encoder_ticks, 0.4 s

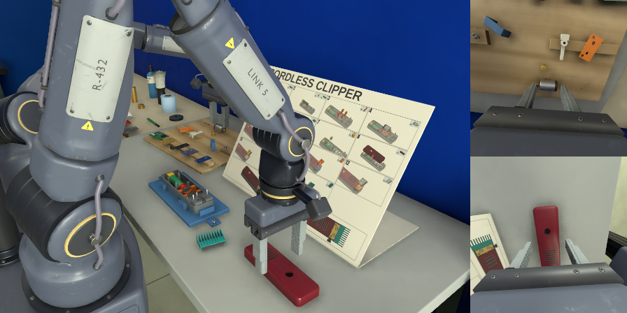R joints -14 18 -31 124 -17 37 89, 348 -298 40, 0 0 -100, -100 2 0, 68. L joints 24 55 35 61 -50 75 20, 610 297 43, 0 0 -100, -10 99 0, 48. Torso joints 533. Base. Camera 17 -665 469, 50 74 -44, 82 -57 -3
1893,2249,1691,3455,1851,2464,3056,68,2317,2678,2446,2745,1475,2904,2278,48,533,0,0,2048

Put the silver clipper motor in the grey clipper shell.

1893,2249,1691,3455,1851,2464,3056,68,2319,2681,2444,2749,1474,2898,2279,28,533,0,0,2048
